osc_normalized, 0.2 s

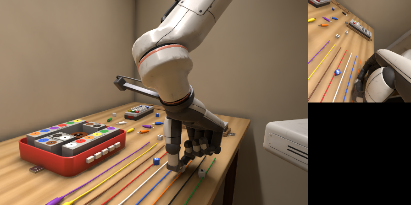R 200 399 15, 0 0 -100, 55 -84 0, 0, tips 24 50 155, 26 79 157, 9 61 105, -14 57 93, -30 55 84. Base. Camera -249 635 281, 92 -32 -21, -32 -95 3

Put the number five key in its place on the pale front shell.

[0.114, -0.086, 0.122, 0.011, -0.006, -0.144, 1.00, 0.006, 0.034, -0.020, 0.007, -0.034, -0.017, 0.000, -0.006, -0.013, 0.000, 0.000, -0.006, 0.000, 0.006, -0.013, 0.000, 0.000, 0.000]
